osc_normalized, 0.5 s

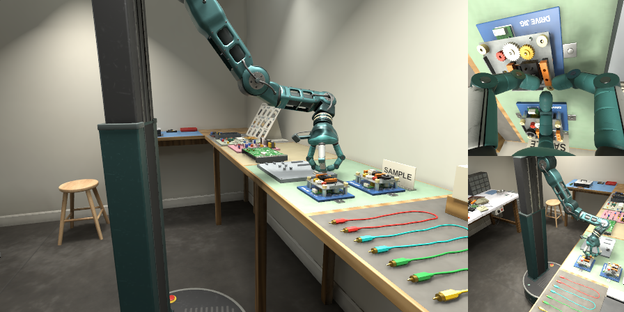R 498 -33 41, 5 -15 -99, 48 87 -11, 16, tips 0 -18 137, 16 9 137, -12 7 135. Base. Camera 154 -867 277, 5 98 -20, 100 -6 -2

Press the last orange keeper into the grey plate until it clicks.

[-0.071, -0.006, -0.001, 0.087, -0.015, -0.429, 0.76, 0.000, 0.000, 0.000, -0.005, -0.006, 0.000, -0.005, 0.004, 0.007, 0.000, 0.000, 0.000]
